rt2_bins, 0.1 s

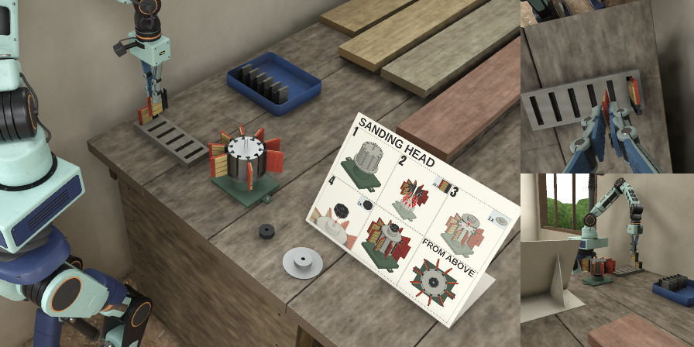R 463 -24 140, -1 2 -100, 19 98 1, 8. Base. Camera -579 -928 1105, 65 35 -68, 50 -87 3

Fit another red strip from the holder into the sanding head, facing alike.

0 126 111 139 128 128 145 255 128 128 128
